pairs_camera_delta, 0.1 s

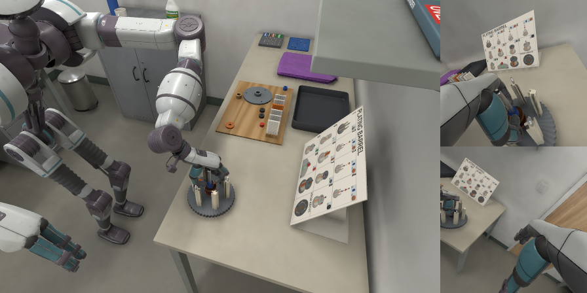R -353 205 506, 2 68 73, 96 19 -19, 119, tips 21 -14 152, 30 130 154, 6 130 155. L -33 136 913, 10 78 62, -96 24 -15, 16, tips 26 -32 133, 26 -80 135, 9 -56 78. Base. Camera 844, -2 -68 -73

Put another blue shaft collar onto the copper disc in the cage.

R: position x=+0 y=+0 z=+0 | L: position x=+0 y=-4 z=-4 rotation rx=-0.2 ry=+0.3 rz=+0.0 grip=+1 thumb thumb_x=-1 thumb_y=+1 thumb_z=+0 index index_x=+0 index_y=+1 index_z=+0 middle middle_x=+0 middle_y=+0 middle_z=+0 | base forward=+0 left=+0 turn_left=+0.0
